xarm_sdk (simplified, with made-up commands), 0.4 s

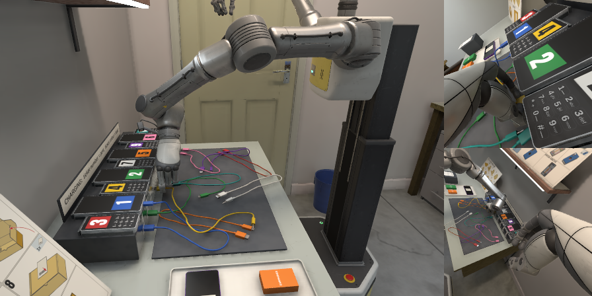R 478 -168 519, -12 12 -99, 72 69 0, 23, tips 15 31 134, 25 70 135, 6 71 135, -11 71 131. L 680 396 26, 6 2 -100, 17 -98 -1, 2, tips 18 -38 122, 21 -64 124, 7 -48 68, -11 -47 60. Base. Camera 516 1117 487, -1 -91 -41, -100 1 0
right.set_servo_cartesian([477.5, -167.6, 518.6, -180.0, -9.9, 133.7])
right.set_gripper_position(189)
right.move_thumb(15.4, 31.2, 134.1)
right.move_index(24.5, 70.2, 135.2)
right.move_middle(6.4, 70.8, 135.3)
right.move_ring(-11.2, 71.5, 131.4)
left.set_servo_cartesian([679.5, 396.1, 26.5, -179.3, -3.9, 10.0])
left.set_gripper_position(14)
left.move_thumb(17.7, -38.3, 121.6)
left.move_index(20.5, -64.1, 123.5)
left.move_middle(6.9, -48.3, 67.7)
left.move_ring(-11.0, -47.1, 60.3)
base.move(0.0, 0.0, 0.0)

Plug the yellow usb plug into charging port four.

right.set_servo_cartesian([477.4, -167.8, 518.7, -180.0, -9.9, 133.7])
right.set_gripper_position(191)
right.move_thumb(15.0, 30.9, 134.1)
right.move_index(24.6, 70.1, 135.3)
right.move_middle(6.4, 70.4, 135.3)
left.set_servo_cartesian([687.3, 396.5, 26.8, -179.3, -4.0, 10.0])
left.set_gripper_position(0)
left.move_thumb(25.7, -61.2, 110.7)
left.move_index(22.6, -42.9, 111.7)
left.move_middle(7.0, -48.1, 67.5)
left.move_ring(-11.0, -47.1, 60.4)
